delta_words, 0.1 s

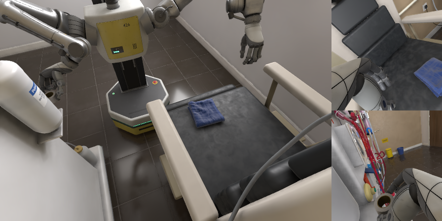R -493 469 453, -12 64 -76, -99 0 15, 27, tips 14 20 134, 17 77 135, 7 48 68, -11 46 60. L 355 486 676, 0 100 0, -16 0 99, 32, tips 15 -27 134, 25 -75 135, 7 -75 135, -11 -75 131. Camera 1299, -4 79 61, 100 5 0

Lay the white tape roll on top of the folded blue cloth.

R right 3 up 1 tipaway 0 close 15t500514497i502486497m500500500r500499501 L right 0 close 1t500500501i500501500
